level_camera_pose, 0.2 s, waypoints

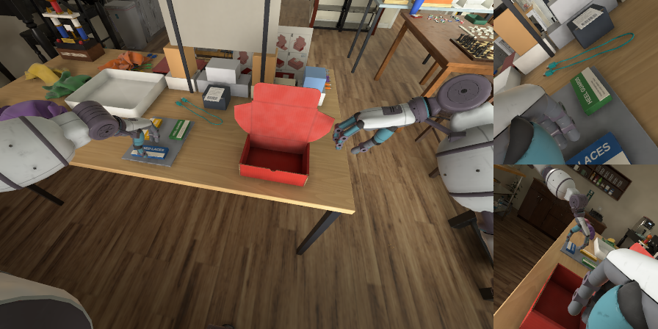R 315 440 408, -27 96 6, -94 -27 21, 34, tips 21 31 153, 30 85 155, 6 85 154. L -395 577 537, -5 100 0, -15 -1 -99, 68, tips 21 -14 153, 30 -102 155, 6 -102 155. Base. Camera 629, 0 79 61, 100 0 0
R579610352473596506406473521034t500500500i500500500m500500500 L401644384495600500485499401068t500500500i500500500m500500500 B500500500

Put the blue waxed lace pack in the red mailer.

L401648384494600500485500401068
